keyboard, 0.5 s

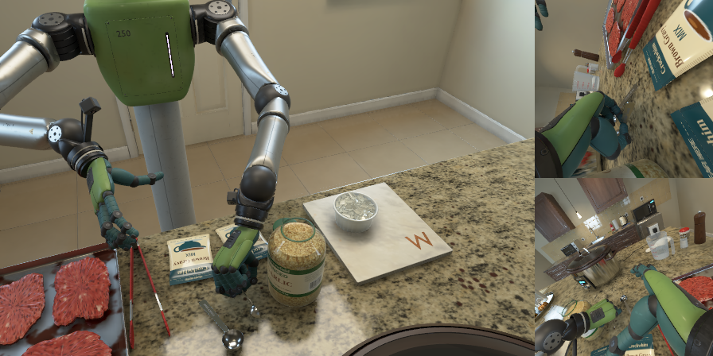R -204 477 543, 89 46 -5, -5 -1 -100, 96, tips 16 -36 106, 21 130 107, 4 130 108, -13 131 104, -31 125 83. L -48 664 487, 31 85 -42, 80 0 60, 0, tips 17 -39 106, 19 -51 107, 7 -45 63, -10 -43 57, -22 -42 51. Camera 693, 0 61 80, 100 0 0

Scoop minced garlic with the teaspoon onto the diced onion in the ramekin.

L> d4 r44 w7 e4 l4
